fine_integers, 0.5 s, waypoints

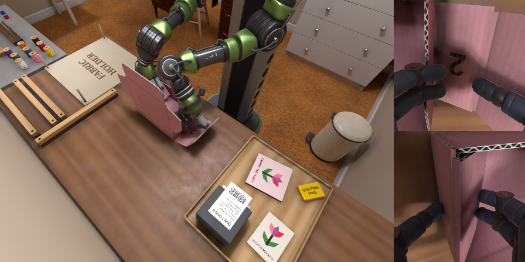R 498 -106 43, 22 34 -91, -8 94 33, 36, tips 0 -26 144, 12 29 146, -12 26 146. L 505 126 56, 0 13 -99, 0 99 13, 26, tips 0 22 129, 12 -21 131, -12 -21 131. Base. Camera 824 408 690, -41 -34 -84, -65 76 1
49775,-10551,4342,-597,28672,5070,3633,0,-2585,14424,1151,2908,14552,-1152,2609,14554,50507,12592,5609,-13,31301,2059,2628,0,2238,12942,1152,-2099,13075,-1151,-2101,13094,0,0,0

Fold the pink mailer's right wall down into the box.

49610,-11159,3352,-706,26263,2821,2256,0,-1801,14291,1152,2136,14513,-1152,1941,14505,50290,12826,4505,-43,31355,2474,3036,0,2262,12982,1151,-2563,13417,-1152,-2300,13294,5,-6,-2
